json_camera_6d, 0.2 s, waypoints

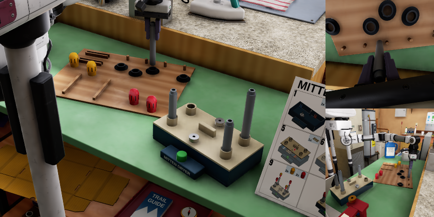R -33 -245 1521, -2 83 56, -98 -13 17, 20. Base. Camera 768, 2 -83 -56
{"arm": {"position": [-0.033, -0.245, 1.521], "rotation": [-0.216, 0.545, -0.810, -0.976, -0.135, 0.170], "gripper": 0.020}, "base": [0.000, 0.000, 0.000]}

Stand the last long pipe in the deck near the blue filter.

{"arm": {"position": [-0.033, -0.256, 1.511], "rotation": [-0.216, 0.545, -0.810, -0.976, -0.135, 0.170], "gripper": 0.000}, "base": [0.000, 0.000, 0.000]}
